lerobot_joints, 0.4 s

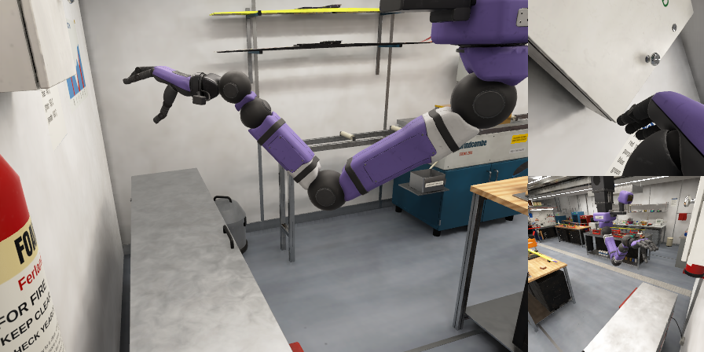R joints 35 49 96 -7 -53 6, 641 -399 1492, 70 -42 -58, 50 -30 81, 93, tips 15 -10 122, 22 104 119, 4 105 123, -12 106 119, -28 102 98. Torso joints 448. Base. Camera 654 600 1617, -28 -90 -33, -95 31 -4
{"j1.pos": 35.1, "j2.pos": 48.6, "j3.pos": 96.1, "j4.pos": -7.1, "j5.pos": -52.8, "j6.pos": 6.0, "grip.pos": 100, "thumb_x.pos": 15.0, "thumb_y.pos": -10.1, "thumb_z.pos": 121.9, "index_x.pos": 21.6, "index_y.pos": 103.7, "index_z.pos": 119.0, "middle_x.pos": 3.9, "middle_y.pos": 105.2, "middle_z.pos": 122.8, "ring_x.pos": -12.4, "ring_y.pos": 105.5, "ring_z.pos": 119.4, "little_x.pos": -28.2, "little_y.pos": 101.6, "little_z.pos": 98.4, "t1.pos": 447.9, "forward.pos": 0.0, "left.pos": 0.0, "turn_left.pos": 0.0}

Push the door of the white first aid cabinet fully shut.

{"done": true}
